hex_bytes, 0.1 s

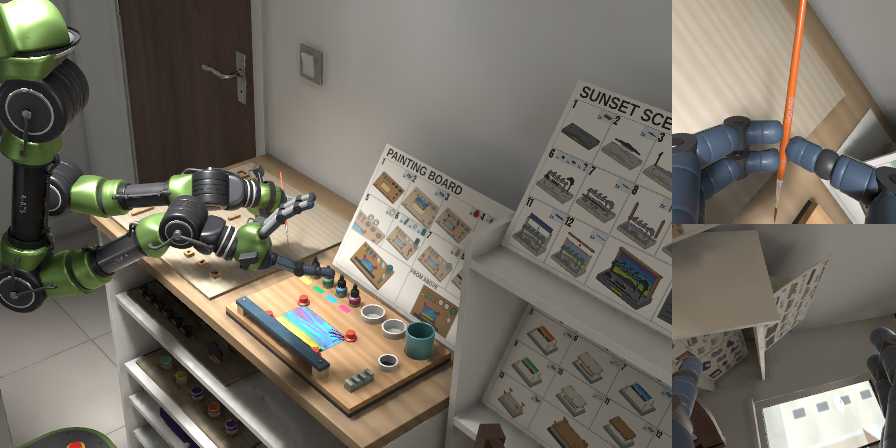R -22 822 1339, 96 -24 -10, -24 -97 2, 126, tips 0 -75 146, 12 74 147, -12 74 147. L -97 1033 1772, 39 72 58, 91 -40 -12, 1, tips 0 10 129, 12 -9 130, -12 -9 130. Base. Camera 1952, 1 51 86, 100 -1 0

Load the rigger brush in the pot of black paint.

8008008008008008000008008008008008008008008008007338D379477E81E883FFF800800800800800800800800800800800800
